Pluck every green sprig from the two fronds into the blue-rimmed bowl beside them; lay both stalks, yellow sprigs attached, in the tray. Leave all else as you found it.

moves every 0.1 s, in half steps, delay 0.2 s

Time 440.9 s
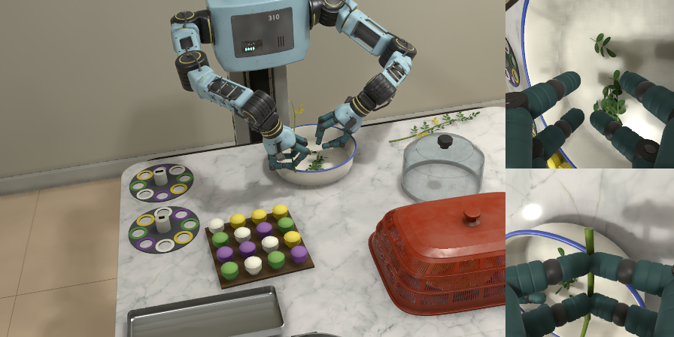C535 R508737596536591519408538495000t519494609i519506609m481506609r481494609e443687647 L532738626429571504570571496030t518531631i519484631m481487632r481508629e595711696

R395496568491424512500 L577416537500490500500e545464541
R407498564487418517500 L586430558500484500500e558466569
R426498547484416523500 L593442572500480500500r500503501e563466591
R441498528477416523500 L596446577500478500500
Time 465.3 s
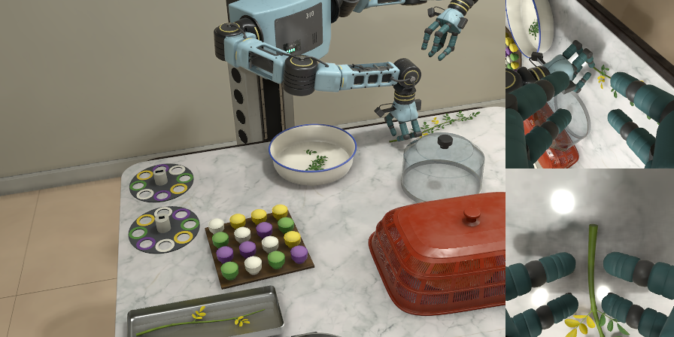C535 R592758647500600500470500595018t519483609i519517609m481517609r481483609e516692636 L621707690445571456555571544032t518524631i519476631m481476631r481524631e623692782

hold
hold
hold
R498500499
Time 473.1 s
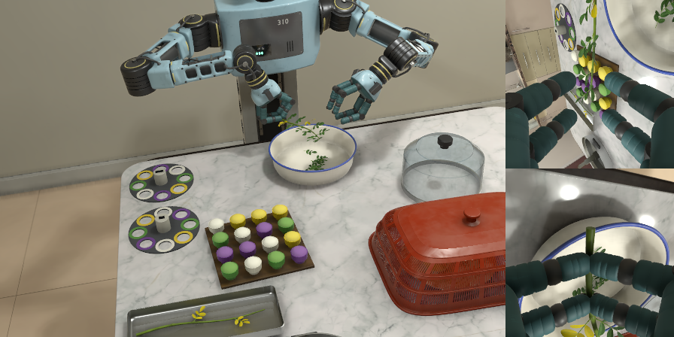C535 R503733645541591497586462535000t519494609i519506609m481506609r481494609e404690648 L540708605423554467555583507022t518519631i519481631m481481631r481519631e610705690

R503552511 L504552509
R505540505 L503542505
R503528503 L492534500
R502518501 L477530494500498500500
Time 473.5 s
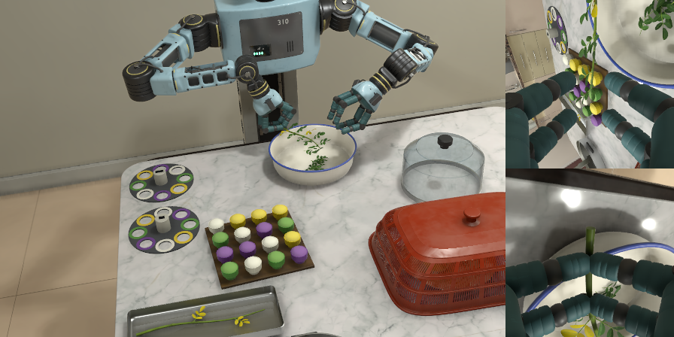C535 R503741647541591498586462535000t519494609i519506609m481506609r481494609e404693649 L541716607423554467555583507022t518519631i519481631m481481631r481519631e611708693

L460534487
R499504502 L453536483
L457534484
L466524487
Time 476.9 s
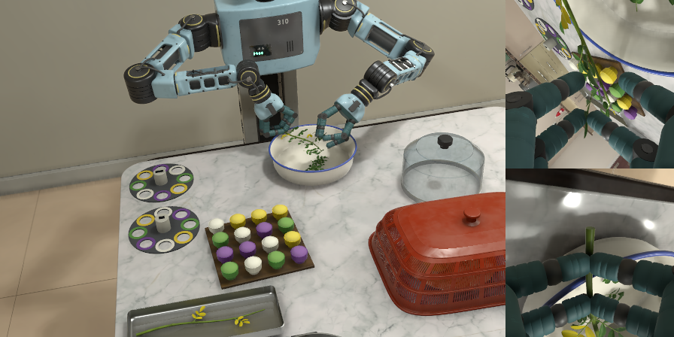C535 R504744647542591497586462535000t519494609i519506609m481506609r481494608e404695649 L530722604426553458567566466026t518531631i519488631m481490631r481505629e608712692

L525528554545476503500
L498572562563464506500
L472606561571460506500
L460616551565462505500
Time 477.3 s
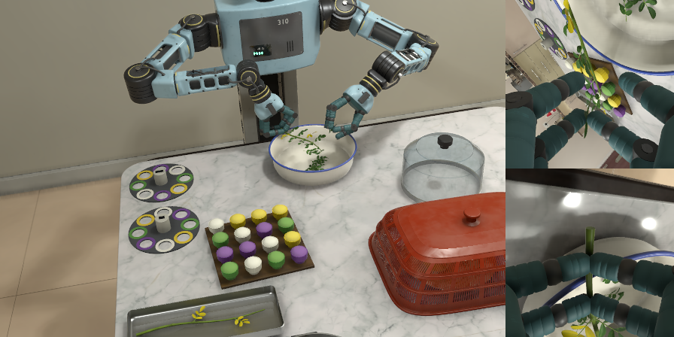C535 R504744647542591497586462535000t519494609i519506609m481506609r481494608e404695649 L537722612429558460568571483026t518531631i519488631m481490631r481505629e613709698

L457606536549472503500
L463584523532482502500
L476550514516490500500
L490522508508496500500
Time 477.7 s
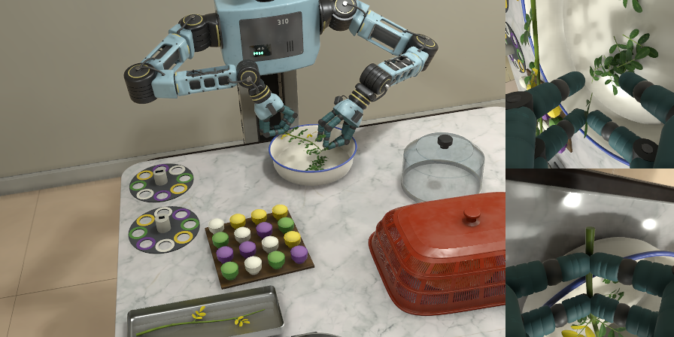C535 R504744647542591497586462535000t519494609i519506609m481506609r481494608e404695649 L532739619435569468566572521026t518531631i519488631m481490631r481505629e612712699

hold
Lm500502499r500499500
Lt500503500m500503499
Lt500505500m500505499r500498500
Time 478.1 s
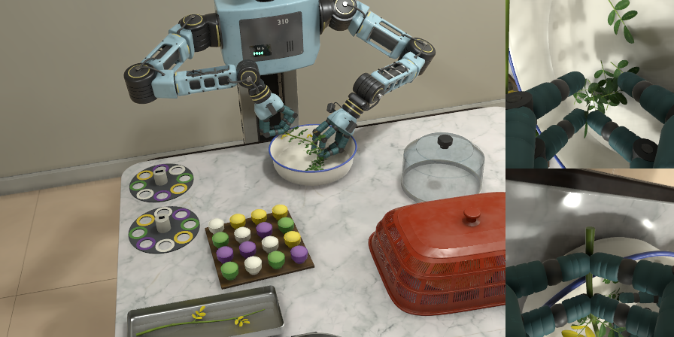C535 R504744647542591497586462535000t519494609i519506609m481506609r481494608e404695649 L529746621436571471564571529025t518530631i519488631m481490631r481505629e610714698

Lt500502500m500503499r500498500
Lt500499500m500501500r500499500
Lt500501500i500498500m500498500r500501499
Lt500503500i500496500m500496499r500503499
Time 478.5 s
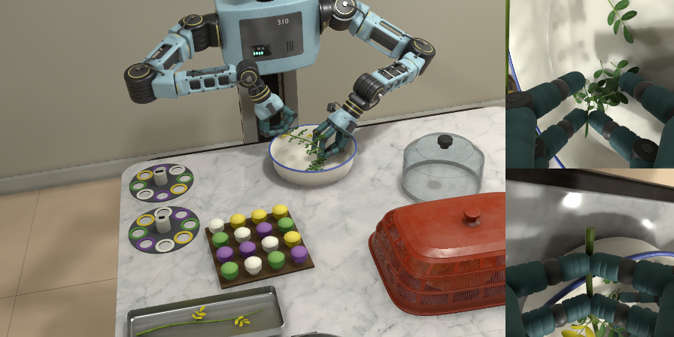C535 R504744647542591497586462535000t519494609i519506609m481506609r481494608e404695649 L529746621436571471564571529026t518531631i519488631m481490632r481506630e610714698

Lm500497499
hold
hold
Lt500503500
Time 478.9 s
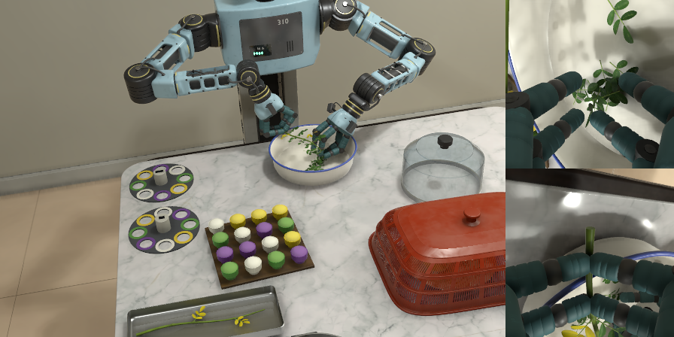C535 R504744647542591497586462535000t519494609i519506609m481506609r481494608e404695649 L529746621436571471564571529029t518531631i519486631m481487631r481508629e610714698

L502490499498500501500t500503501
L511470497493498502500t500503501
L520438493484496504500t500497500i500492500m500490500r500512501e519474513
L528406495473494507500t500493500r500513502e530462529
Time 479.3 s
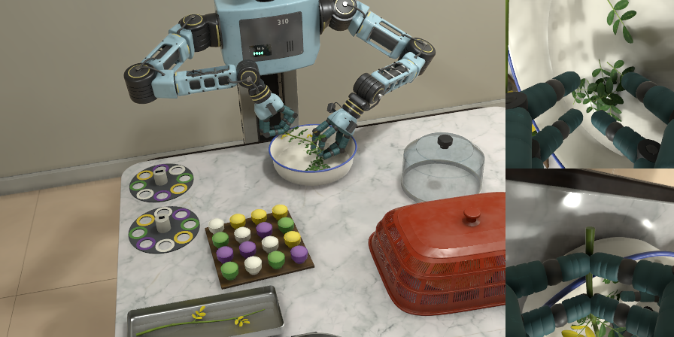C535 R504744647542591497586462535000t519494609i519506609m481506609r481494608e404695649 L529746621435571471564571529033t518534631i519485631m481486631r481509629e610714698

L524390496466494512500t500491500
L509398498461492515500t500492500r500506501
L488432491466494512500
L468478479477496508500r500502500
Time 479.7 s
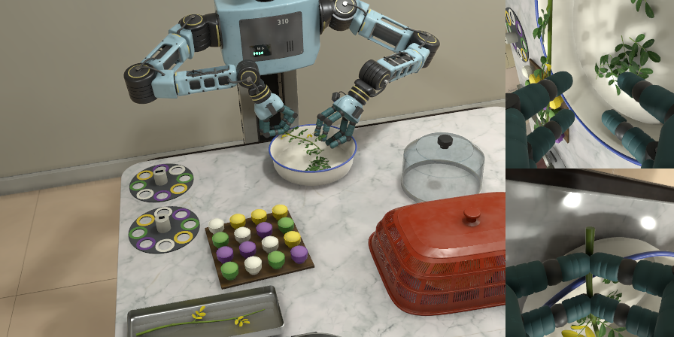C535 R504744647542591497586462535000t519494609i519506609m481506609r481494608e404695649 L533732620434564460561576521034t518528631i519478631m481478631r481520631e615709702

L462510473
L463524474
L475520483
hold
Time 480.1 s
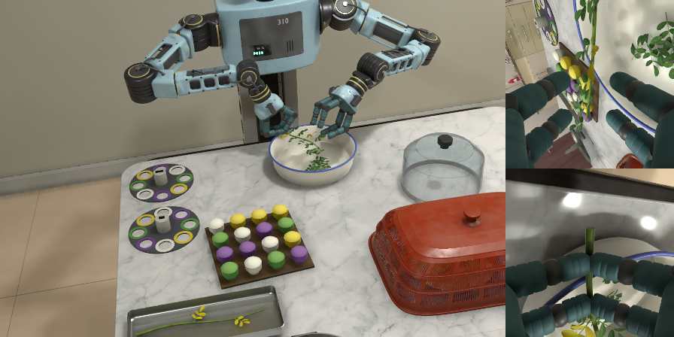C535 R504744647542591497586462535000t519494609i519506609m481506609r481494608e404695649 L530725616432553450556582511031t518524631i519477631m481476631r481523631e615709703

hold
L498500501
hold
hold
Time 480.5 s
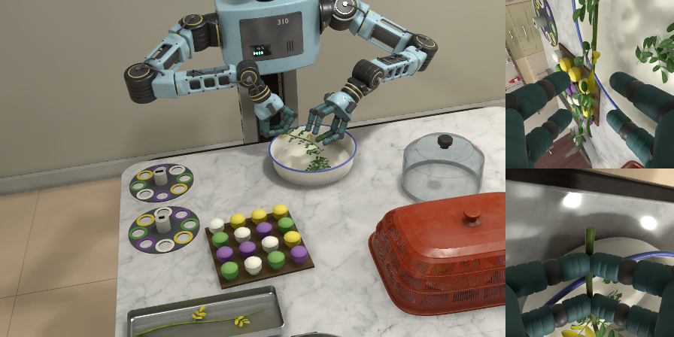C535 R504744647542591497586462535000t519494609i519506609m481506609r481494608e404695649 L527727614432553449556582511031t518524631i519477631m481476631r481523631e613712700

Lt500506500i500504501m500504501r500497501
Lr500494500
Li500504501
Li500506500m500505501r500493499
Li500506499m500505500r500493499
Li500506499m500506500r500493499
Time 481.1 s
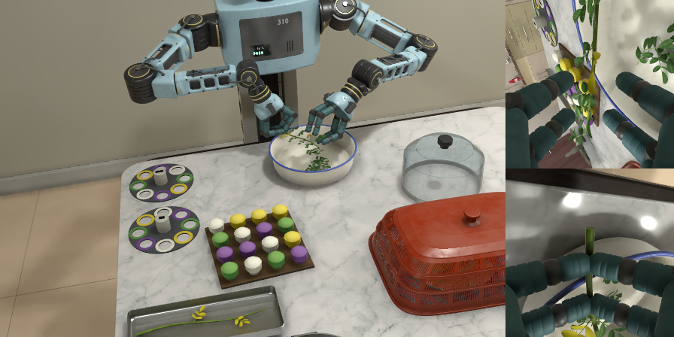C535 R504744647542591497586462535000t519494609i519506609m481506609r481494608e404695649 L527727614432553449556582511033t518529631i519480632m481480632r481519631e612712700

Lm500507499r500493499
Lm500506499r500493499
Lr500493498
Lr500493498
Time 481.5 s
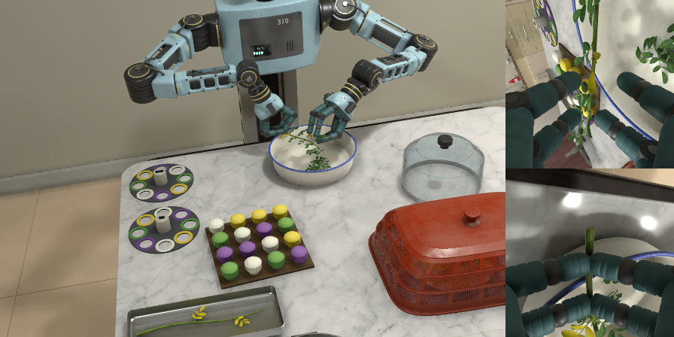C535 R504744647542591497586462535000t519494609i519506609m481506609r481494608e404695649 L527727614432553449556582511027t518529631i519486631m481486632r481511630e612712700

Lm500504499r500492497
Lm500507498r500492497
Lm500508497r500492496
L500500500498500499500m500509497r500492496
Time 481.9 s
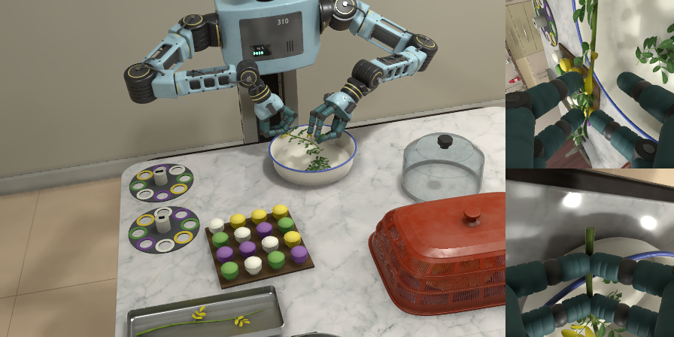C535 R504744647542591497586462535000t519494609i519506608m481506608r481494608e404695649 L527727614432553449556582511026t518529631i519487631m481488632r481507630e612712700

L498496501487506493500
L498494501477510484500
L495492503467516477500
L495492505463518476500
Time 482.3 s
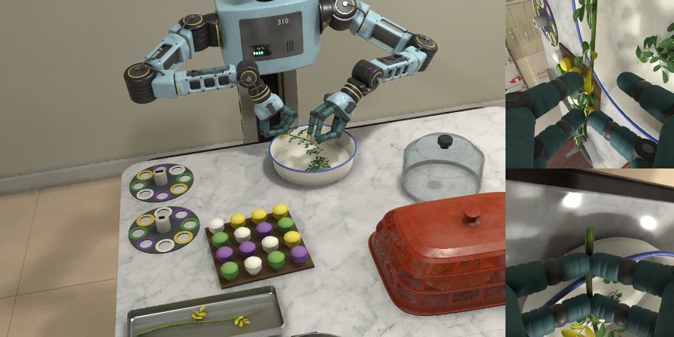C535 R504744647542591497586462535000t519494609i519506608m481506608r481494608e404695649 L527727614432552449556582509026t518529631i519487631m481489632r481506629e613712700

L495492505462520473500
L495490505463518476500
L495488505472514480500
L497484505483510487500
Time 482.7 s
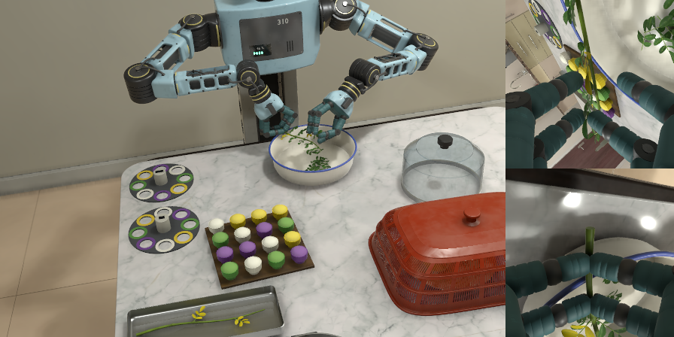C535 R504744647542591497586462535000t519494609i519506608m481506608r481494608e404695649 L526726614434551445567573486026t518529631i519487631m481489632r481506629e613711701

L509478513491504494500
L523474523499502498500
L539474533508498502500
L545486533522494504500
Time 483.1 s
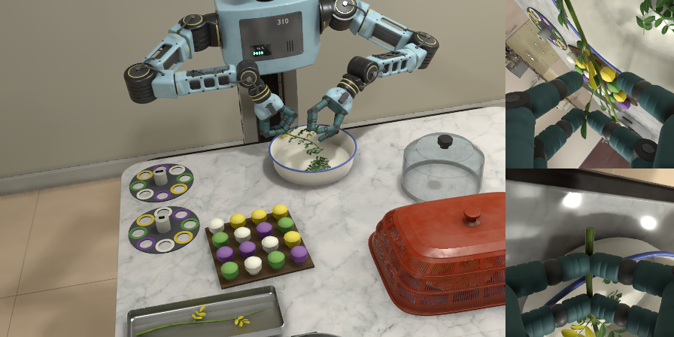C535 R504744647542591497586462535000t519494609i519506608m481506608r481494608e404695649 L526724615435549443572564472026t518529631i519487631m481489632r481506629e614710701

L536522520549486509500
L520562503571480513500
L497598495579480515500
L480612499573482513500
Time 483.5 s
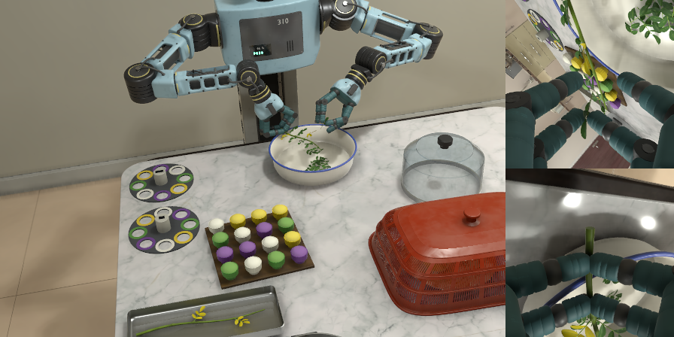C535 R504744647542591497586462535000t519494609i519506608m481506608r481494608e404695649 L533722620436555446572567483026t518529631i519487631m481489632r481506629e618705706

L471604507556486508500e469532461
L470582511536490503500
L479548509518494501500
L488522505
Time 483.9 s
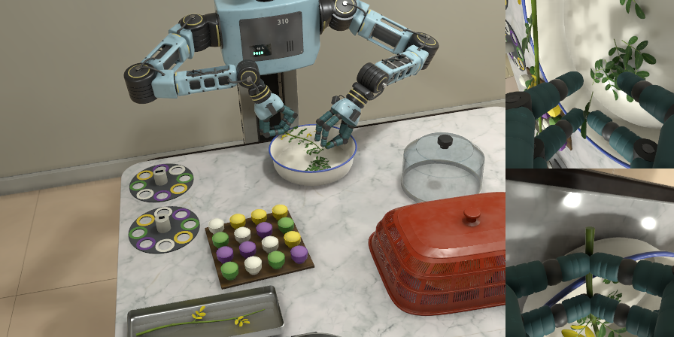C535 R504744647542591497586462535000t519494609i519506608m481506608r481494608e404695649 L530741620435569468565572524026t518529631i519487631m481489632r481506629e612712698

hold
hold
hold
Lm500502499r500498499
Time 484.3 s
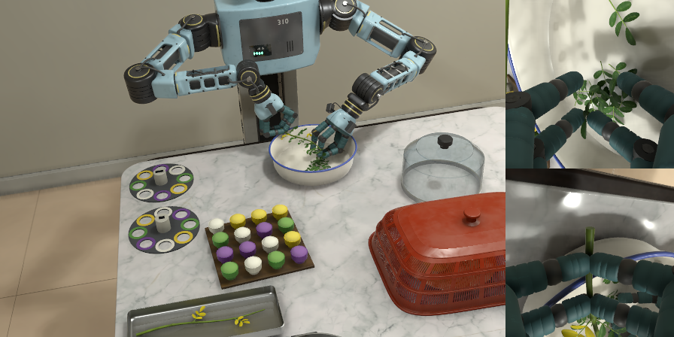C535 R504744647542591497586462535000t519494609i519506608m481506608r481494608e404695649 L528746621436571471565571529026t518529631i519487631m481489632r481506629e611713697

Lm500501500r500499500
Lt500501500i500499500m500499500r500501500
Lt500504500i500496500m500497500r500503500
Rt500507494i500490491m500491494r500509494 Lt500502500r500504500
Lt500498500r500503500
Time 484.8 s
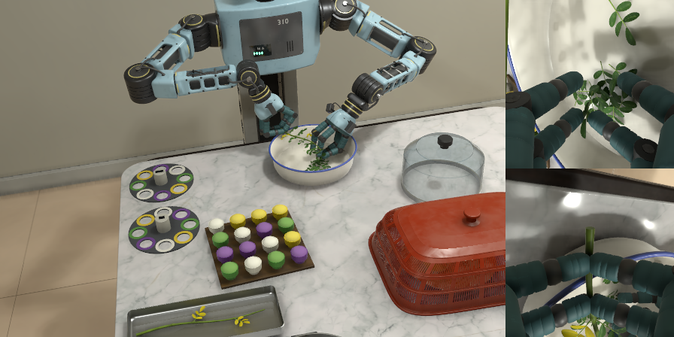C535 R504744647542591497586462535000t519494609i519506608m481506608r481494608e404695649 L528746621436571471565571529028t518531631i519486631m481486633r481507629e611713697

Lt500496500i500497500m500498499r500503500
Lt500495500i500492500m500493499r500509501
Lt500495500m500490499r500512501
Lr500511502
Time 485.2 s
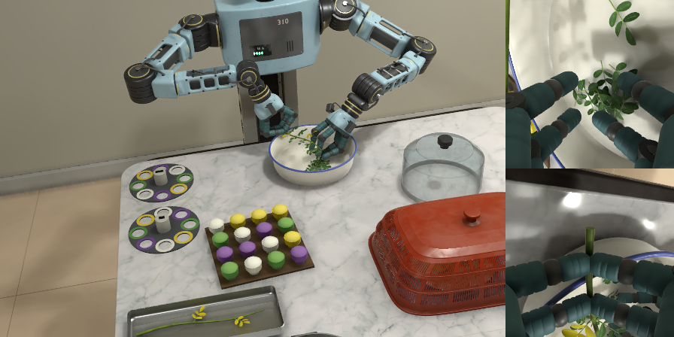C535 R504744647542591497586462535000t519494609i519506608m481507609r481494608e404695649 L528746621436571471565571529031t518528631i519481631m481483632r481512629e611713697

L498496506m500496500r500507501
L496484522498500501500m500499500r500504501
L495466542494500500500
L488440569487500501500
